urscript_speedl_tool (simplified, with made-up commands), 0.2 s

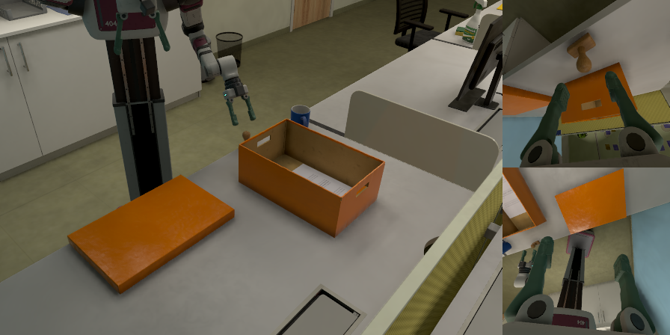R -257 380 1037, 0 100 0, -97 0 -25, 100. L -14 812 1468, 31 82 -48, 84 0 54, 62. Camera 1683, 1 58 82, 100 -2 0

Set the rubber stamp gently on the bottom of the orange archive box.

right: speedl(in_tool([0.000, 0.000, 0.000, 0.00, 0.00, 0.00]), a=5)
right: rq_move(0)
left: speedl(in_tool([0.007, -0.001, 0.028, 0.00, 0.00, 0.00]), a=5)
left: rq_move(97)
